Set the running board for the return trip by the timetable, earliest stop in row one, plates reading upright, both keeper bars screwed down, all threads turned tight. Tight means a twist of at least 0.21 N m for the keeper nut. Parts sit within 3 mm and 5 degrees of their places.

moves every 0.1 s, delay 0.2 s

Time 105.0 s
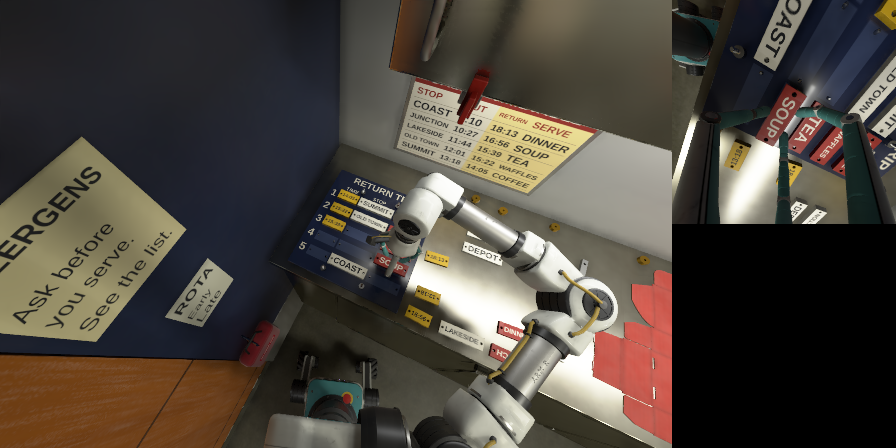C563 R539696318500600500544500590041t500471699i522513699m477513698e615641277

R499505499501499500500
R499507499
R499507499
R499507499
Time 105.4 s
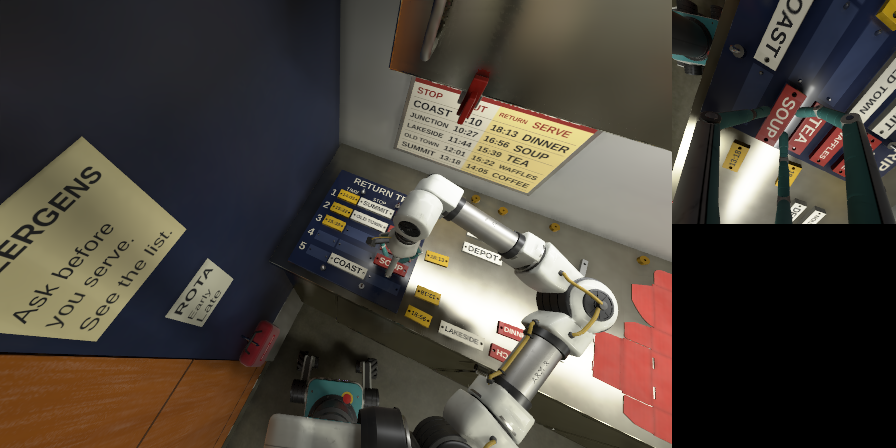C563 R539698318500600501543499590041t500471699i522513699m477513698e616642276

hold
hold
hold
hold
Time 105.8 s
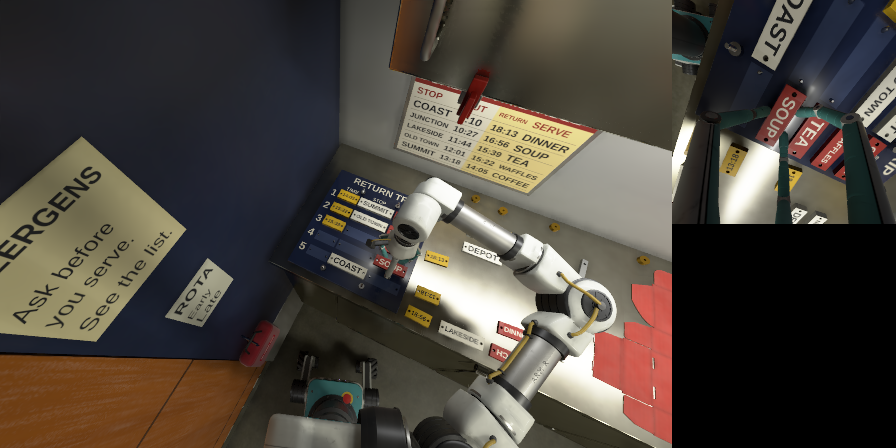C563 R539700318500600501543499590041t500471699i522513699m477513698e616643276

Rt500505499i499496499m501497499
Rt500501500i500500501m500500501
Rt500499500i501500500m499500500
R499497499t500499500i502501500m498500500
R499487499t500498500m498501500
R501476500500503500500t500498500i503501500m497501500
